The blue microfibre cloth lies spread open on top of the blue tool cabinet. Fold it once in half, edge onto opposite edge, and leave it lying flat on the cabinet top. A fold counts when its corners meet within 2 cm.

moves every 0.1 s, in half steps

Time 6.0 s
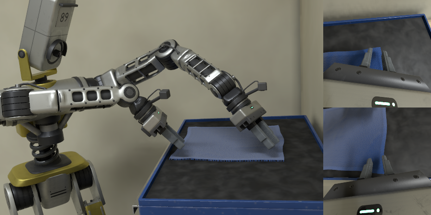C513 R507591513567574496494500400028e402545492 L570591496554574461441500419028e506530578

hold
R496520502500502500500 L496520500500502500500
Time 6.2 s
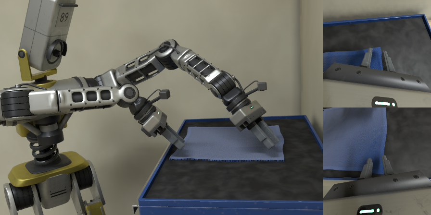C513 R507591513567574497495500400028e402545492 L570591496554574461442500419028e506530578

R494540504500504500500 L492540498500504500500
R496542502 L494544498
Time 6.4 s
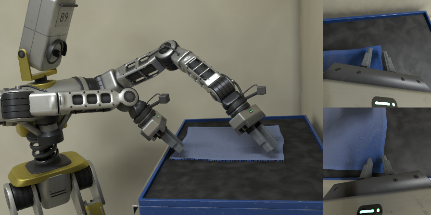C513 R507595514567574496493500400028e402546492 L569595496554574460440500420028e506531578

R500532500500500500492 L498532498500502500492
R500520500 L498518498
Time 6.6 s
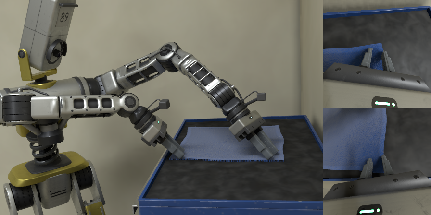C513 R507598514567574496493500400020e402548491 L569598496554574460440500420023e506532577

R500512500500500502490 L498512500500500500490
R500514500500500502490 L500514502
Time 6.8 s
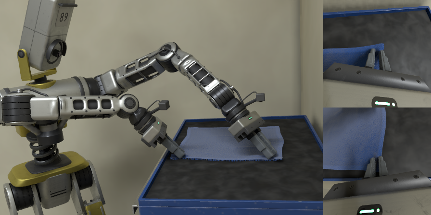C513 R507598514568574496493500400011e403548491 L568598496554573459440500420013e506532577

R500514500500500502496 L502516502502500502493
L502514502
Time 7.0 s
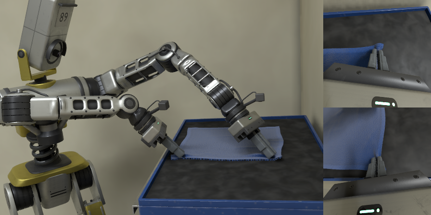C513 R506598514568573496494500400005e402548491 L568598496554573459440500420005e506532577

R500512498
R500510498 L502510502
R500508500
